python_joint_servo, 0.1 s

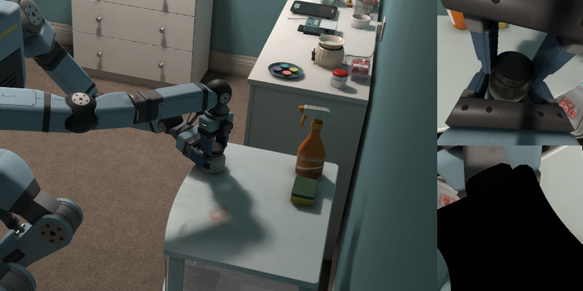R joints 82 -23 -78 23 -107 89 75, 717 173 870, 0 0 -100, 49 87 0, 54. L joints 25 24 -29 99 -157 33 10, 710 177 831, 87 -43 -25, -44 -90 -1, 71. Torso joints 194. Camera 1047 -1387 1856, -17 83 -53, 97 25 8
right.servo_j([1.424, -0.410, -1.368, 0.400, -1.868, 1.546, 1.310])
right.gripper.move(0.054)
left.servo_j([0.428, 0.414, -0.506, 1.729, -2.738, 0.578, 0.169])
left.gripper.move(0.071)
torso.move(0.194)

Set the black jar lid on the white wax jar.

right.servo_j([1.421, -0.415, -1.361, 0.390, -1.878, 1.546, 1.750])
right.gripper.move(0.047)
left.servo_j([0.427, 0.412, -0.505, 1.729, -2.739, 0.575, 0.170])
left.gripper.move(0.060)
